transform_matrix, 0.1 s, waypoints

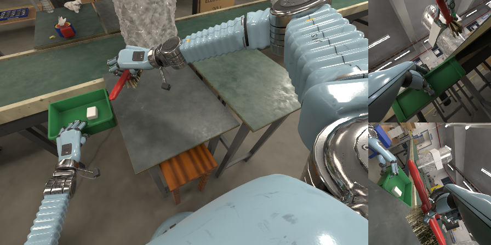R 675 -73 913, 52 -4 -85, 45 86 23, 32, tips 17 66 127, 26 114 128, 6 114 128, -10 65 57, -22 62 50. L 624 173 728, 55 -19 -81, -79 18 -58, 0, tips 17 -79 124, 25 -97 128, 6 -95 126, -11 -93 122, -28 -97 106. Camera 123 -33 1299, 51 -27 -82, -46 -89 0
right matrix: -0.725 0.454 0.519 0.675 0.509 0.860 -0.041 -0.073 -0.464 0.235 -0.854 0.913; gripper: 0.032; thumb: 0.017 0.066 0.127; index: 0.026 0.114 0.128; middle: 0.006 0.114 0.128; ring: -0.010 0.065 0.057; little: -0.022 0.062 0.050
left matrix: -0.257 -0.794 0.551 0.624 -0.965 0.183 -0.187 0.173 0.048 -0.580 -0.813 0.728; gripper: 0.000; thumb: 0.017 -0.079 0.124; index: 0.025 -0.097 0.128; middle: 0.006 -0.095 0.126; ring: -0.011 -0.093 0.122; little: -0.028 -0.097 0.106

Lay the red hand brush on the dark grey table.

right matrix: -0.649 0.568 0.507 0.687 0.604 0.789 -0.110 -0.112 -0.462 0.235 -0.855 0.906; gripper: 0.017; thumb: 0.017 0.081 0.124; index: 0.024 0.100 0.125; middle: 0.006 0.100 0.123; little: -0.021 0.062 0.050
left matrix: -0.257 -0.788 0.560 0.608 -0.965 0.182 -0.187 0.179 0.046 -0.588 -0.807 0.755; thumb: 0.017 -0.088 0.121; index: 0.023 -0.087 0.123; middle: 0.006 -0.093 0.125; ring: -0.011 -0.094 0.122; little: -0.027 -0.094 0.105
